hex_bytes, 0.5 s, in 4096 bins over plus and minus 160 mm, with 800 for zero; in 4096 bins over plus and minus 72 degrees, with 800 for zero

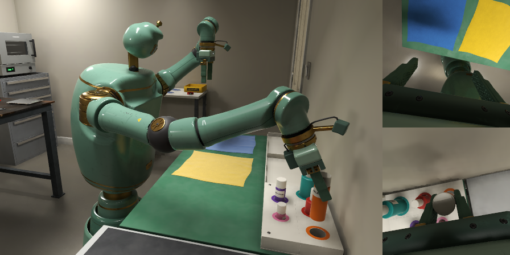R 298 311 567, 45 89 -12, -25 0 -97, 32. L 69 142 1253, 0 100 0, -27 0 -96, 110. Base. Camera 1316, 0 28 96, 100 -1 0

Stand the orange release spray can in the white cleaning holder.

7948088EE7F27F881EC8E800800800800800800000800800800
